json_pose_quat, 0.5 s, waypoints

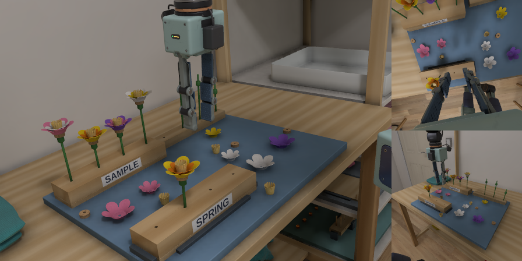R 394 295 199, 4 4 -100, 46 -89 -1, 38. Base. Camera -259 545 470, 86 -32 -40, -38 -92 -10
{"arm": {"position": [0.394, 0.295, 0.199], "rotation": [0.012, -0.971, -0.237, -0.024], "gripper": 0.038}, "base": [0.000, 0.000, 0.000]}

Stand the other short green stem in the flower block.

{"arm": {"position": [0.563, 0.179, 0.220], "rotation": [0.024, -0.956, -0.282, -0.070]}}
